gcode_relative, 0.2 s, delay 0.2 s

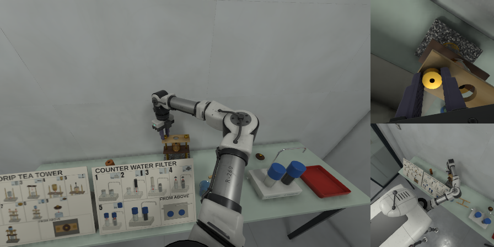R 783 128 249, -1 0 -100, 77 -64 -1, 25. Base. Camera 258 3 700, 82 2 -57, 2 -100 0

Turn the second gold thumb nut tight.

G91 G1 X0.0 Y0.0 Z0.0 A0.0 B0.0 C0.0 S34.7
